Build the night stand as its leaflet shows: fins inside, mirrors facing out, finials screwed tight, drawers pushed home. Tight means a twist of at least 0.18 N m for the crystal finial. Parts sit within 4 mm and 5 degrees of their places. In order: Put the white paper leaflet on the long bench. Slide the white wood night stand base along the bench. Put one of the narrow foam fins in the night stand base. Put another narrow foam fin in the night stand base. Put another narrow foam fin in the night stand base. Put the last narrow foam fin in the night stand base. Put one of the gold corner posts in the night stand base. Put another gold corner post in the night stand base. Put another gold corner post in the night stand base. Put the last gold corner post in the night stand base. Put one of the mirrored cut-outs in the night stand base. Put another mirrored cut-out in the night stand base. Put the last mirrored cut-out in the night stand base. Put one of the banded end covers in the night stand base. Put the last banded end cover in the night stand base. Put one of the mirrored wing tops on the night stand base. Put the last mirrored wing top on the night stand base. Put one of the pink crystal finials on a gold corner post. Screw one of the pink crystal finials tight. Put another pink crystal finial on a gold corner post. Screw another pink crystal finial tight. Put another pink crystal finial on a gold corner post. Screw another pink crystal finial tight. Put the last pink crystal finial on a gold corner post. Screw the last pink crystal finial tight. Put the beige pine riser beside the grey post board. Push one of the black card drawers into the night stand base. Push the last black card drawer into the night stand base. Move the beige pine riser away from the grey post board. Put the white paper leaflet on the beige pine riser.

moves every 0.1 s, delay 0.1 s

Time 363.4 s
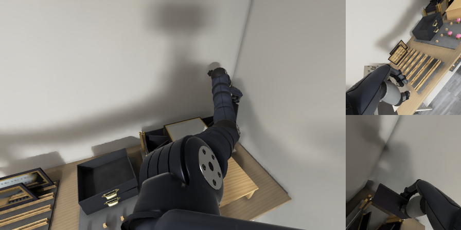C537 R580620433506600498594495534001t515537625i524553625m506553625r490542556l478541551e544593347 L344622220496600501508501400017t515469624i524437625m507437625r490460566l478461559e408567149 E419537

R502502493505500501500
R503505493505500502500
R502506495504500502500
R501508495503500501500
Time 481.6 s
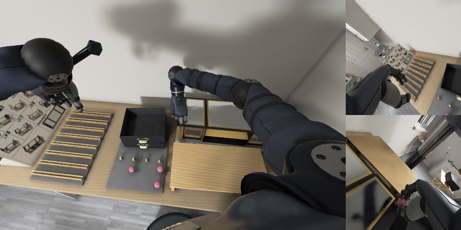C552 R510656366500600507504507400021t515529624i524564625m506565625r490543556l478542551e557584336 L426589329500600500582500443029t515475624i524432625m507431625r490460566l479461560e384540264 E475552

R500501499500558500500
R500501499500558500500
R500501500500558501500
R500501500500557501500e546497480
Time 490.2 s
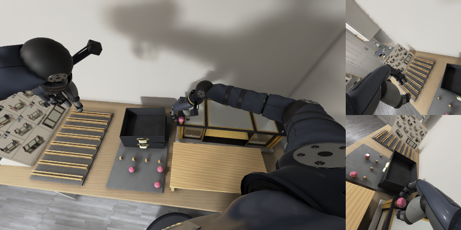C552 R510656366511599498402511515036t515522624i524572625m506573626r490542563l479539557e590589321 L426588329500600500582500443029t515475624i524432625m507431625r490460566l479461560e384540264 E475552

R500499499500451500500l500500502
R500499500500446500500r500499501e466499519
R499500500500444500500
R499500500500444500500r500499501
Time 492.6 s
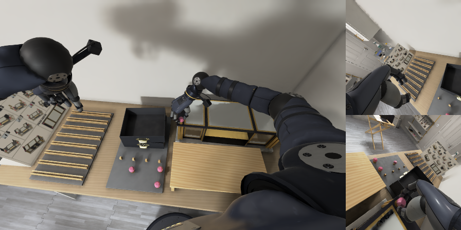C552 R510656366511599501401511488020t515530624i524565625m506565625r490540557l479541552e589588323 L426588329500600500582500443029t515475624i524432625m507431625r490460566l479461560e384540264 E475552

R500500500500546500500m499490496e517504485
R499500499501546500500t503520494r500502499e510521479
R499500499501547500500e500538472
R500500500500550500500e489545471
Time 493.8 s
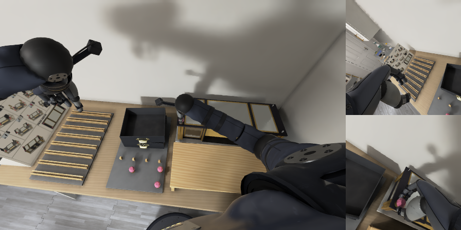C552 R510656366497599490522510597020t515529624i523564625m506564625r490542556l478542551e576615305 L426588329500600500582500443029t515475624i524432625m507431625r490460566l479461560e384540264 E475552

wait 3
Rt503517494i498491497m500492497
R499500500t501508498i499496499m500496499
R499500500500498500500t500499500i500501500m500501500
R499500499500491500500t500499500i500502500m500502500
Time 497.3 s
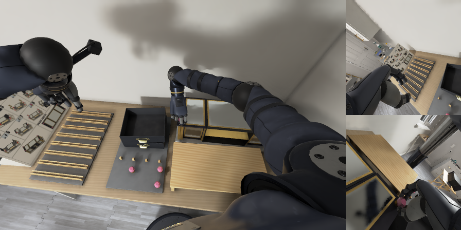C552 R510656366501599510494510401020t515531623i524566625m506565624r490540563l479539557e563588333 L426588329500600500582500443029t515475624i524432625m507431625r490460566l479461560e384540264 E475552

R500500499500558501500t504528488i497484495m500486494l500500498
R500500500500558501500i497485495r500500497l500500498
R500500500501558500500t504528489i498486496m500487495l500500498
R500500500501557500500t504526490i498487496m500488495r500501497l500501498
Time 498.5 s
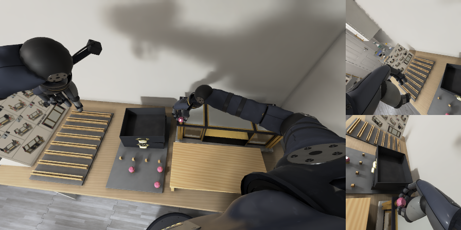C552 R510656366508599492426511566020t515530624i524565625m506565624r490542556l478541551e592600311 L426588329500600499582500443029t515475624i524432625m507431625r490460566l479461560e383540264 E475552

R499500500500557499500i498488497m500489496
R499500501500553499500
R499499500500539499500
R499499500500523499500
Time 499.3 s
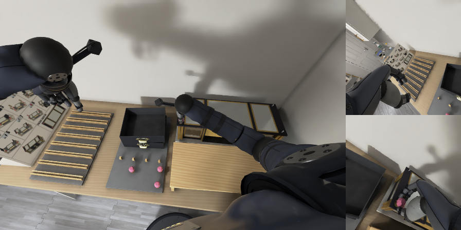C552 R510656366498599490518510598020t514530624i524565625m506564625r490543556l478541551e575616304 L426588329500600500582500443029t515475624i524432625m507431625r490460566l479461560e384540264 E475552

Ri498490497
Rt503514496i498493499m500494498
Rt501503499i500498500m500499500
R499500500499497500500t500499500i500501500m500501500
R499500500499490500500t500498500i500502500m500502500
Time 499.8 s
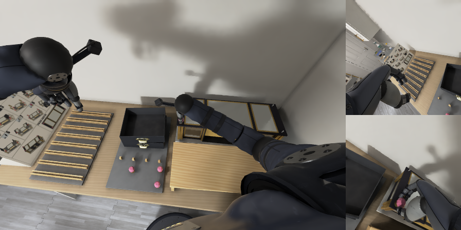C552 R510656366498599490518510598022t514528624i524565625m506565625r490543556l478541551e576616304 L426588329500600500582500443029t515475624i524432625m507431625r490460566l479461560e384540264 E475552

R499500500500479499500t500498500i500504500m500504500
R500501499500462499500t500495500i500505500m500506500r500499501l500500501
R501501499499448500500t500494500m500505500r500498504
R501500499499444501500i500503500l501498505
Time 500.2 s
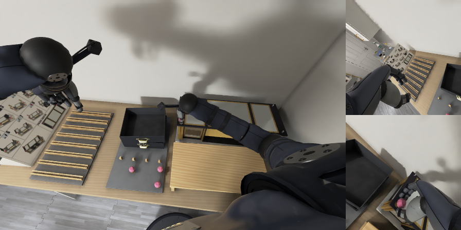C552 R510656366504599490476511597031t514524624i524570625m506570625r490542556l478541552e586609306 L426588329500600500582500443029t515475624i524432625m507431625r490460566l479461560e384540264 E475552

R500499500500445501500t501498500m501501500r500499506l500499503e525462520
R499499500500448501500r500499505l501498504e518454528
R500499500500451501500r500500504l501498503e509454530
R501500501499454501500r500500502l501499503e499469524
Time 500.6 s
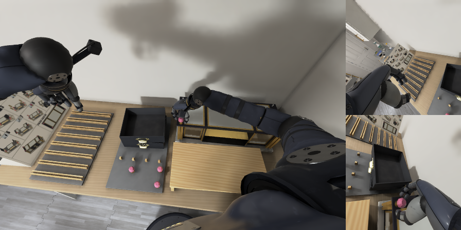C552 R510657366510599495415511551036t515521624i524572625m506572625r490540563l479539556e593592317 L426588329500600500582500443029t515475624i524432625m507431625r490460566l479461560e383540264 E475552

R502500501499455501500r500500502
R501499500499454501500
R500499499500449500500l500500501
R499500500500444500500
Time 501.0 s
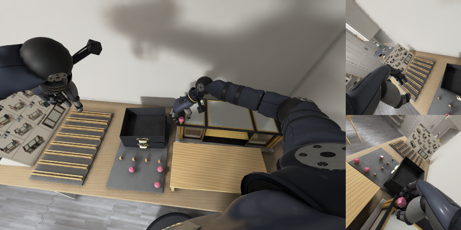C552 R511656366511599501402511485036t515521624i524572625m507572625r490541565l479539558e586590323 L426588329500600500582500443029t515475624i524432625m507431625r490460566l479461560e384540264 E475552

R499500500500442500500
R499499500499442500500
R500500499500441499500e457493518
R500500499500441499500
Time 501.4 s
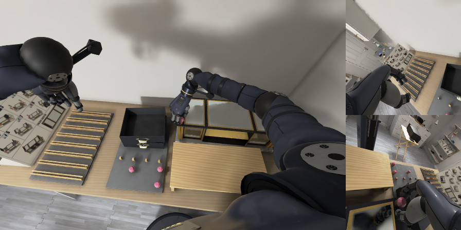C552 R510656366505599509446510416036t515521624i524572625m507572625r490541566l479539559e568589331 L426588329500600500582500443029t515475624i524432625m507431625r490460566l479461560e384540264 E475552

R501499500500441499500
R501499500500444499500t500503500i500496500m500496500
R501500501500458499500t500511500i500489500m500490500
R501500501500475499500t500507499i499497499m500497499
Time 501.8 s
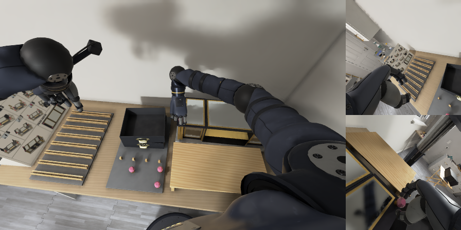C552 R510656366497599510518510402035t515522624i524571625m507571625r490541566l479539559e558587334 L426588329500600500582500443029t515475624i524432625m507431625r490460566l479461560e384540264 E475552

R501500500501489499500t500501500i499500500m500498500
R501500501501498499500t500502499i499496499m500498499
R501500501500508499500t501515496i499489498m499491498r500500498l500501499
R500500501500518500500t503526491i498484496m499486495r500500497l501500497e505499500
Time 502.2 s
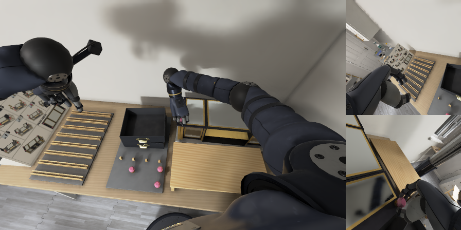C552 R510656366496599509538510408023t515528624i524566625m507566625r490541566l479539559e555587335 L426588329500600500582500443029t515475624i524432625m507431625r490460566l479461560e384540264 E475552

R500500500501535500500t503528490i498484495m499485494l501500497
R500500500501549500500t504528489i498484495r500500497l501501497
R500500501500556500500r500500497l500500497
R500500501500558501500t504527490i497485495l500500498e538506488
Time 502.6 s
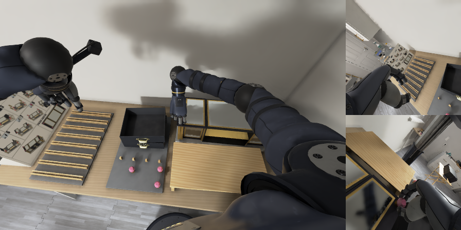C552 R510656366503599510483511402019t515530623i524564625m506564625r491541562l479540555e564589332 L426588329500600500582500443029t515475624i524432625m507431625r490460566l479461560e384540264 E475552

R500500500501559501500t503524491i497486495m500487495r499500497l500500498
R500500501501558500500t503523491i497487495m500488495l500501498
R500500501500558500500t503522493i498487496m500489496r500501497
R500500501501558501500t503521493i498488496r500501498l500501499
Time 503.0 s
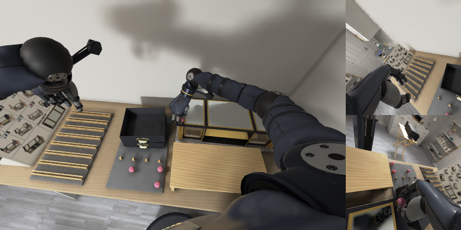C552 R510656366510599505415511449020t515530624i524565625m506564625r490540558l479540553e581590325 L426588329500600500582500443029t515475624i524432625m507431625r490460566l479461560e384540264 E475552

R501500501501554501500m500490496l500501499e534494483
R501500500501549501500t502520493r500501499
R500500500500546500500l500501499e516511481
R499500500500547500500r500501499e505533473
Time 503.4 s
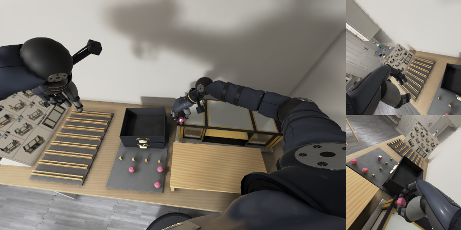C552 R510657366511599498402511515020t516530624i524565625m506564625r490541557l478541552e591589320 L426588329500600500582500443029t515475624i524432625m507431625r490460566l479461560e384540264 E475552

R499500500501549500500r499501499e494546467
R500500500501552499500e485544470
R501500500500554499500
R500500500500556499500
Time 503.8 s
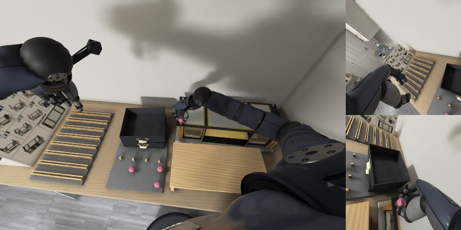C552 R510656366506599491436511576020t515530624i524564625m506564625r490543556l478542551e590605308 L426588329500600500582500443029t515475624i524432625m507431625r490460566l479461560e383540264 E475552

R500500500501555499500
R500499500501542499500
R500499500500526499500
R500499500500512499500
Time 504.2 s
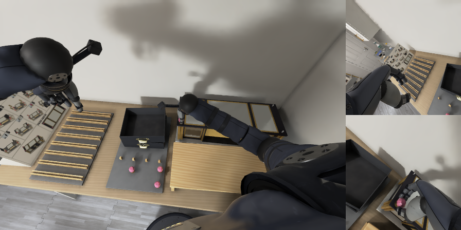C552 R510657366498599490509510599020t515529624i524564625m506564625r489543556l478542551e576617303 L426588329500600500582500443029t515475624i524432625m507431625r490460566l479461560e384540264 E475552

hold
hold
R500500500t502516495i499491497m500492497
R500500500500498500500t500505499i500497499m500497499
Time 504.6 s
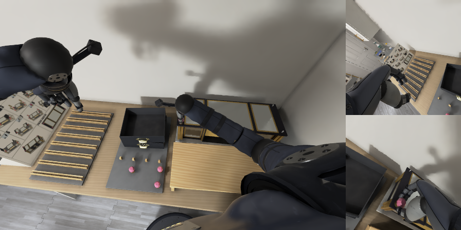C552 R510657366498599490516510598020t515529624i524564625m506564625r489543556l478542551e575617303 L426588329500600500582500443029t515475624i524432625m507431625r490460566l479461560e384540264 E475552

R500500499500491500500t500499500i500501500m500501500
R500500499500482500500t500498500i499502500m500502500
R500500499499466500500t500497500i499503500m500503500
R499500499499451500500t500496500i500504500m500504500
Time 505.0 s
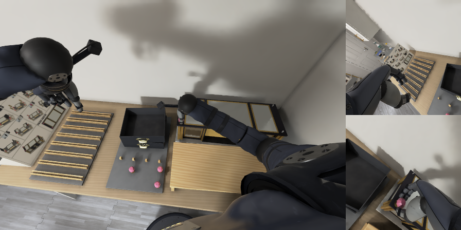C552 R510657366502599489487511599026t515527624i523567625m506567625r489543556l478542551e581614304 L426588329500600500582500443029t515475624i524432625m507431625r490460566l479461560e384540264 E475552

R499500499500444500500t500495500i500505500m500506500r500500503l500498504
R500500500500444501500r500499504l500499503
R500499500500446501500i500502500m500502500r500498507l501498506e519460526
R500499500499449501500r500499504l501500503e512453533
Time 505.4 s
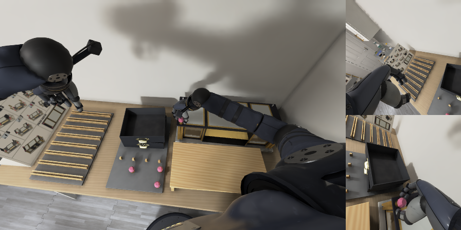C552 R510657366510599494419511558035t515522624i523572625m506572625r490541560l478540555e591600312 L426588329500600500582500443029t515475624i524432625m507431625r490460566l479461560e383540264 E475552

R502499501499452501500r500501503l500500503e500462530
R501500501499453501500r500500502l500500502
R500500500500452501500
R500499499499448501500r500500502l501500501
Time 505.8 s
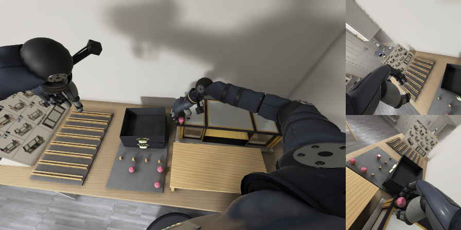C552 R510657366511599501401511492036t515522624i524572625m506572625r490541564l478539558e588591321 L426588329500600500582500443029t515475624i524432625m507431625r490460566l479461560e384540264 E475552

R500499500499444500500r500500502l501500501
R499500500500442500500e459497521
R499500500500442500500r500499501
R500499500500442499500
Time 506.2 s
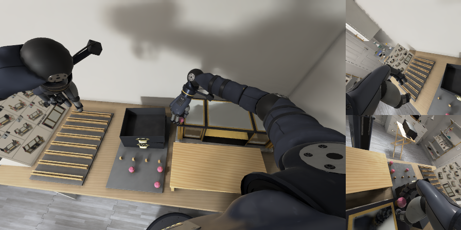C552 R510657366506599509440510421036t515522624i524572625m506572625r490541566l479539559e572591329 L426589329500600500582500443029t515475624i524432625m507431625r490460566l479461560e384540264 E475552

R500500499500442499500
R501500499500442499500
R501499500500445499500t500504500i500496500m500495500e472490510
R501499500500460498500t500508500i500492500m500492500
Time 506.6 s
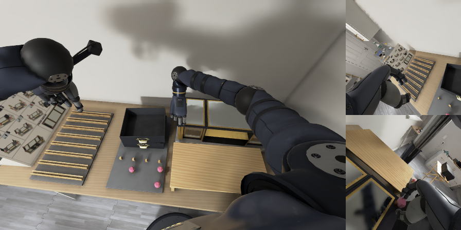C552 R510657366497599510519511402034t515522624i524571625m506571625r490540566l479539559e558587334 L426589329500600500582500443029t515475624i524432625m507431625r490460566l479461560e384540264 E475552

R501500501500476498500t500508499i500496499m500497499r500500499
Rt500501500i500498500m500498500r501500500
R501500500500500500500t500501500i500498500m500498500
R500500500500509500500t501513497i499491498m500492498r500500498l500500498
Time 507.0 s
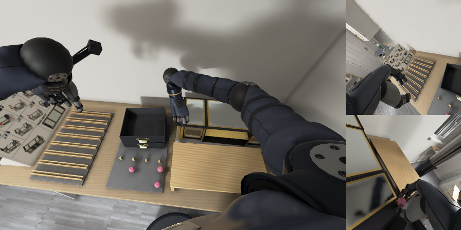C552 R510657366496599509538510408025t515527624i524567625m506566625r491540566l479539559e555586335 L426588329500600500582500443029t515475624i524432625m507431625r490460566l479461560e384540264 E475552

R500500500500519500500t502526491i498486496m500487495r500500497
R500500500501534500500t503529489i498485495m499485494l501500497
R500500500501546500500t503520493i498489497m499490496r500500497
R500500500500552500500r500500497l501501498
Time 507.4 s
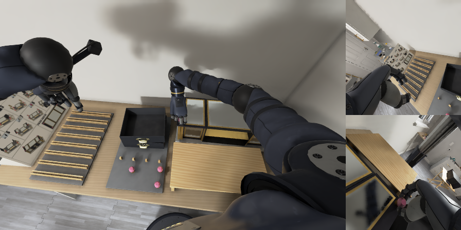C552 R510657366501599511493511401020t515530624i524565625m506565625r491540563l479539556e561589333 L426588329500600500582500443029t515475624i524432625m507431625r490460566l479461560e384540264 E475552

R500500500500553500500t503523491i498488496m500489495l500500498e534505489
R500500500500553500500t503525491i498486496m500488495r500500497l500500498
R500500501501554501500t504526490m500487495l500500498
R500500500501554501500r499500497l500501498
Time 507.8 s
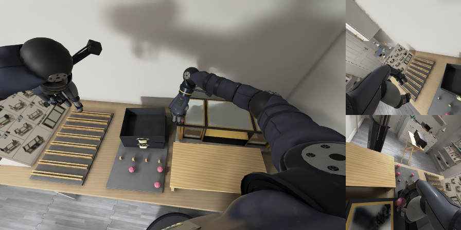C552 R510657366509599506425511435020t515530624i523565625m506565625r491540559l479540554e576591327 L426588329500600500582500443029t515475624i524432625m507431625r490460566l479461560e384540264 E475552

R501500500501553500500t504525491m499488495r499501498l500501498e539498482
R500500501500551500500t504524491i499487496
R500500501501549500500t506523492i499488496r500501499l500501499
R500500501501549500500i498489496m500488495r500501499e521507481
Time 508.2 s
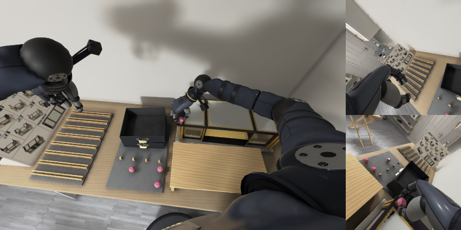C552 R510657366511599499401511504020t511530623i525564625m506565625r490541557l479541552e590590321 L426588329500600500582500443029t515475624i524432625m507431625r490460566l479461560e384540264 E475552

R500500500501549500500t508522492i498491497l500501499e511524474
R500499500501550500500t510521493r500501499e500536470
R500499501500551500500e493534474
R501499501500543500500t513521493i497492497r500502499
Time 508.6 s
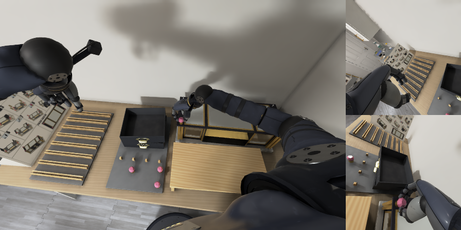C552 R510657366507599492429511569019t509531623i525563625m507566625r490542556l478542551e591603309 L426588329500600500582500443029t515475624i524432625m507431625r490460566l479461560e384540264 E475552

R501499501501530499500
R501499501501518499500t515520493
Rt516521493
Rt518521493
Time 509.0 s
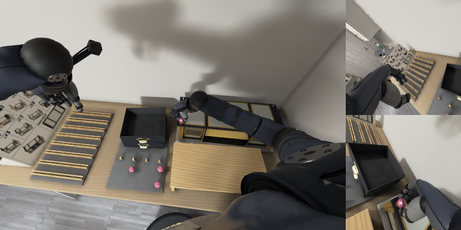C552 R510657366505599491451510587019t508531623i525562624m507566625r490543556l478542551e589607307 L426589329500600500582500443029t515475624i524432625m507431625r490460566l479461560e384540264 E475552

hold
Rt519521492
R502499501500504499500
R502500501500508499500
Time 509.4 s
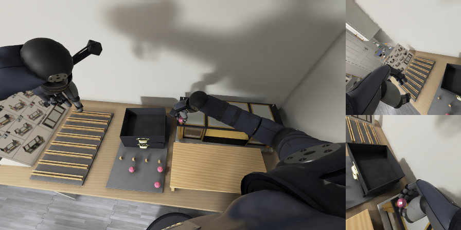C552 R510657366505599491451510587019t509531623i525563624m507566625r490543556l478542551e589607307 L426589329500600500582500443029t515475624i524432625m507431625r490460566l479461560e384540264 E475552

R501500501500512500500t518522492i497491497m498486494
R502499501500516500500
R502499501500515499500
R501500501500511499500
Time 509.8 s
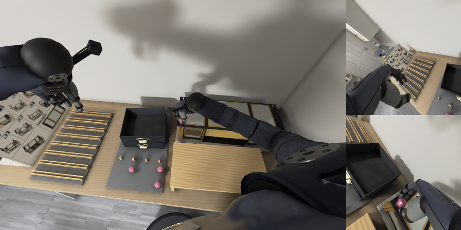C552 R511657366503599490469510595019t511530623i525564625m505564624r490543556l478542551e586610305 L426589329500600500582500443029t515475624i524432625m507431625r490460566l479461560e384540264 E475552

R499500500500506500500i496488496m500490496
Rt515523491m501495498
hold
R498500499499501500500
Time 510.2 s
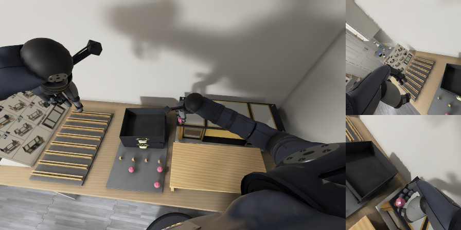C552 R511657366503600491474510596018t513530623i524565625m505561623r490543556l478542551e585611305 L426588329500600500582500443029t515475624i524432625m507431625r490460566l479461560e384540264 E475552

hold
hold
R497500499500503500500
R497500499500507500500
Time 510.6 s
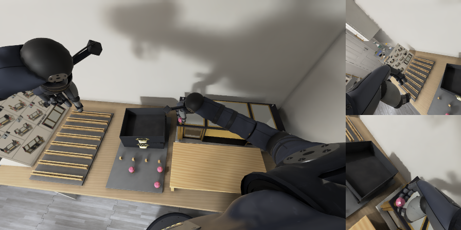C552 R511657366503599490474510596018t513530623i524565625m505561623r490543556l478542551e585611305 L426588329500600500582500443029t515475624i524432625m507431625r490460566l479461560e383540264 E475552

R497500499500512500500
R497500499499516500500
R497500499499515500500
R498500499500511500500
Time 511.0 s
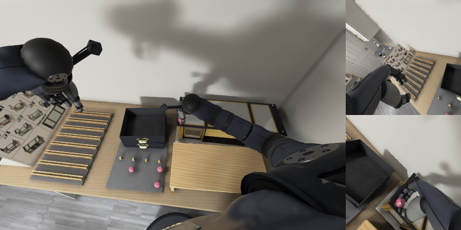C552 R511657366501599490494510599018t511530623i523565625m506561623r490543556l478542551e581614304 L426588329500600500582500443029t515475624i524432625m507431625r490460566l479461560e383540264 E475552

R496500498500506500500
hold
Ri498486495m500497499
hold
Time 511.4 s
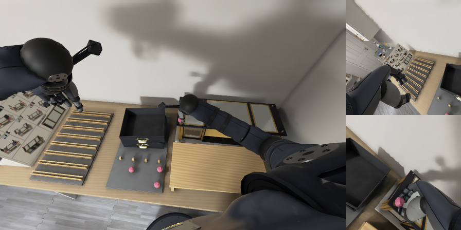C552 R511657366500600490499510600017t512531623i523565625m506560623r490543556l478542551e579614304 L425588329500600500582500443029t515475624i524432625m507431625r490460566l479461560e383540264 E475552

Rt512521493i498487496
Rt507510498i499494499m500499500
Rt500499500i500500501m500500499
Rt501498500i500501500m500501500
Rt501497500i500503500m500503500
Rt502497500i500504499m500504500
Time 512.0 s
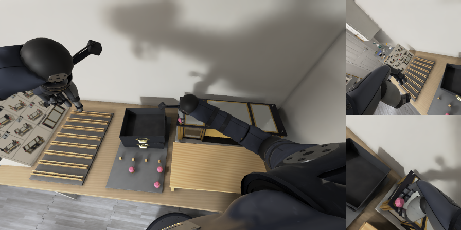C552 R511657366500600490499510600021t510528623i523567625m506562623r490543556l478542551e579614304 L426588329500600500582500443029t515475624i524432625m507431625r490460566l479461560e383540264 E475552

Rt503492500i500508500m500509501r500498502l500499502
Rt503492500i501505500m501511501r500499504l500499503
Rt502494501m501510502r500498507l501498506
Rt502498501m500504501l500499504
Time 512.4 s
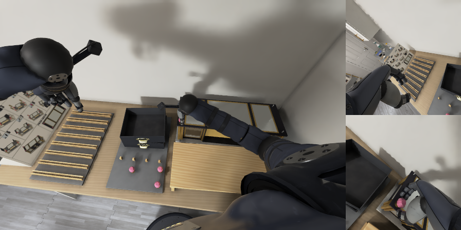C552 R510657366500599490499510599038t514520623i523574625m506573624r490542559l478541553e580615304 L426589329500600500582500443029t515475624i524432625m507431625r490460566l479461560e384540264 E475552

Rm500500501r500500503l500500502
R500495500r500500502l500500502
R500488500r500499503
R500480500
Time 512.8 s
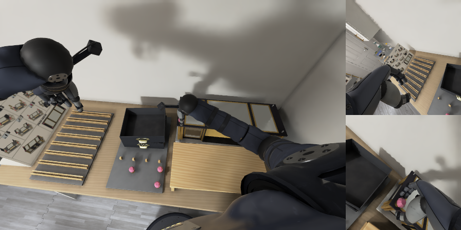C552 R510655366500599490499510599040t515519624i524574625m506574625r490541564l478540557e580614304 L426589329500600500582500443029t515475624i524432625m507431625r490460566l479461560e384540264 E475552

R500475500l500500501
R501474500
R500479500
R500487500l501499501
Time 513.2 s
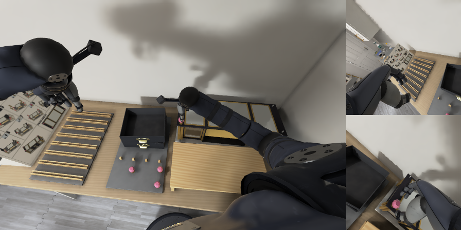C552 R510645366500600490499510599040t515519624i524574625m506574625r490540566l478540559e579612307 L426589329500600500582500443029t515475624i524432625m507431625r490460566l479461560e384540264 E475552

R500495500
hold
hold
R496500497500495500500t500499500i500501500m500501500
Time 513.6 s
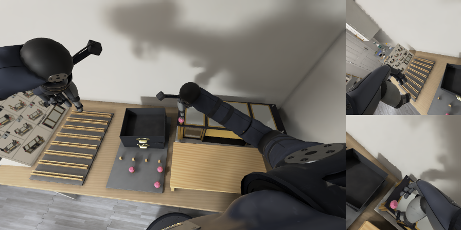C552 R510643366500599490499510599040t515519624i524574625m506574625r490540566l479539560e579612308 L426589329500600500582500443029t515475624i524432625m507431625r490460566l479461560e384540264 E475552

R491500492500490500500
R483500486500485500500i500501500
R475501480500480500500e498499503
R465503472500475500500e494500504
